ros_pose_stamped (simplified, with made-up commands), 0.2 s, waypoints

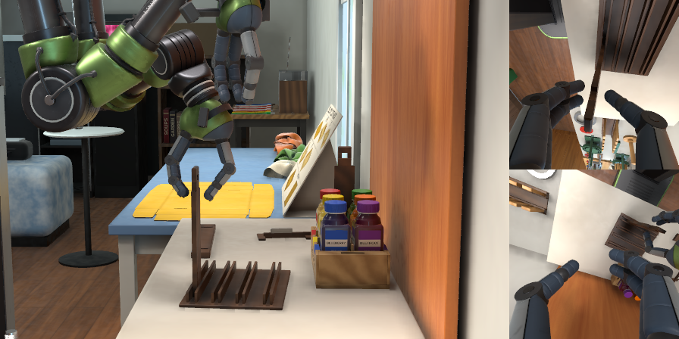R 427 -313 357, 0 1 -100, -43 90 0, 41, tips 0 -30 145, 12 28 147, -12 29 146. L 347 -157 186, -14 -24 -96, 99 -11 -12, 27, tips 0 23 145, 12 -21 146, -12 -22 146. Base. Camera 475 -1487 425, -2 99 -15, 100 2 0
right_pose: {position: {x: 0.4269, y: -0.3130, z: 0.3568}, orientation: {x: -0.218, y: 0.976, z: 0.002, w: 0.002}}
right_gripper: {position: 0.0409}
right_thumb: {thumb_x: 0.0000, thumb_y: -0.0295, thumb_z: 0.1450}
right_index: {index_x: 0.0115, index_y: 0.0284, index_z: 0.1468}
right_middle: {middle_x: -0.0115, middle_y: 0.0286, middle_z: 0.1464}
left_pose: {position: {x: 0.3470, y: -0.1572, z: 0.1859}, orientation: {x: 0.733, y: 0.665, z: -0.136, w: 0.043}}
left_gripper: {position: 0.0274}
left_thumb: {thumb_x: 0.0000, thumb_y: 0.0229, thumb_z: 0.1453}
left_index: {index_x: 0.0115, index_y: -0.0211, index_z: 0.1461}
left_middle: {middle_x: -0.0115, middle_y: -0.0220, middle_z: 0.1464}
base: {forward: 0.0000, left: 0.0000, turn_left: 0.000}

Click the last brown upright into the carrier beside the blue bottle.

right_pose: {position: {x: 0.4269, y: -0.3131, z: 0.3567}, orientation: {x: -0.218, y: 0.976, z: 0.002, w: 0.002}}
right_gripper: {position: 0.0412}
right_thumb: {thumb_x: 0.0000, thumb_y: -0.0292, thumb_z: 0.1449}
right_index: {index_x: 0.0115, index_y: 0.0279, index_z: 0.1467}
right_middle: {middle_x: -0.0115, middle_y: 0.0284, middle_z: 0.1464}
left_pose: {position: {x: 0.3470, y: -0.1571, z: 0.1792}, orientation: {x: 0.733, y: 0.665, z: -0.136, w: 0.044}}
left_gripper: {position: 0.0273}
left_thumb: {thumb_x: 0.0000, thumb_y: 0.0233, thumb_z: 0.1450}
left_index: {index_x: 0.0115, index_y: -0.0209, index_z: 0.1459}
left_middle: {middle_x: -0.0115, middle_y: -0.0221, middle_z: 0.1464}
base: {forward: 0.0000, left: -0.0002, turn_left: 0.000}
